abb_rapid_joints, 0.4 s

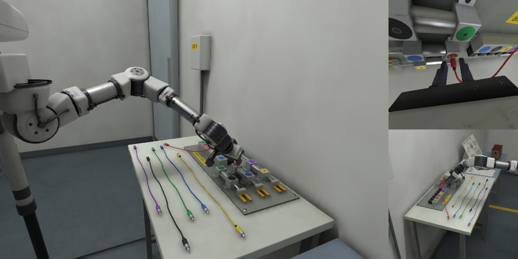R joints -33 105 115 95 -55 -67 -102, 903 -19 923, 62 32 -71, -43 90 3, 28. Torso joints 675. Base. Camera 430 -699 1335, 37 87 -33, 92 -38 1
MoveAbsJ [-32.6,104.9,115.5,95.4,-54.8,-67.4,-102.4], vmax, fine, tool0;
g_MoveTo 28.5;
Set_torso [675.0];
Set_base [0.0,0.0,0.0];

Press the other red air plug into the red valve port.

MoveAbsJ [-37.2,109.5,110.9,102.6,-64.6,-76.2,-88.0], vmax, fine, tool0;
Set_torso [676.2];
Set_base [-0.1,0.2,0.0];
